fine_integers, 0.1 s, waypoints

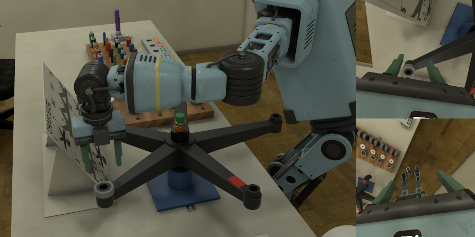R 402 -159 455, 0 0 -100, 0 -100 0, 110. L 262 758 180, -1 0 -100, -67 -75 0, 61. Base. Camera -319 1386 803, 44 -73 -52, -86 -51 0
40168,-15863,45496,31408,6,28,11000,26160,75816,18037,29346,-11185,-120,6121,0,0,0

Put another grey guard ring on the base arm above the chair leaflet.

40150,-15870,45550,31419,-2,-1,11000,30962,69516,19168,29298,-11174,-136,6121,-21,51,-3
